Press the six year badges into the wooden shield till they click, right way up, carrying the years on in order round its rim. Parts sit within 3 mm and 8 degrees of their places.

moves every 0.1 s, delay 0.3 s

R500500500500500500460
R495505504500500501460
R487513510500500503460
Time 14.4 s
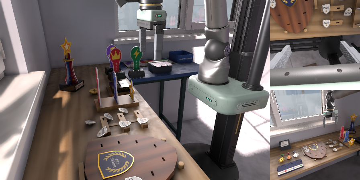C524 R512537400500600500469500595110e573462464

R481524515499499505483
R478534518498499507500
R476539519498499509500
R476541519498499511500
R477542519497499512500
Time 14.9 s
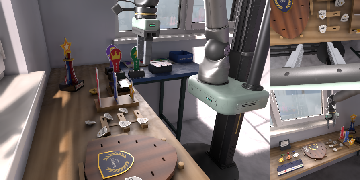C524 R505547406493600499468499595053e572462465

R478542518497499512500
R478542517498499513500
R478543517498498513500
R478543517498498513500
R478543517498499512500
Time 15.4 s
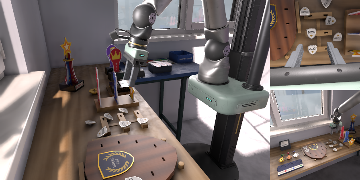C524 R492571416471596494467495594053e568463464

R479542515498499511500
R479542514498499509500
R482537510499499507500
R485528507500500505500
R490516503500500503500
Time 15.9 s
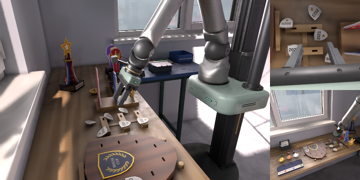C524 R480595425452587490465492593053e560472450

R495506502
hold
hold
R499501499
R496506499
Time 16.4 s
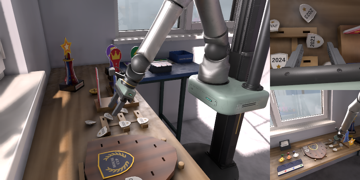C524 R476603428448585490465490593053e557478441

R493511499
R493512499
R495510499
R496507499
R496505499
hold
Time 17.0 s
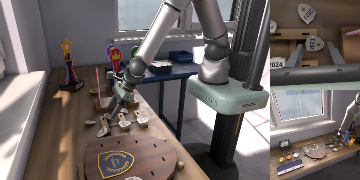C524 R473607427448585490465490593053e553483438

hold
R500500500500501500460
R500500500500501500460
R500500500500500500490
R500500500500500500490
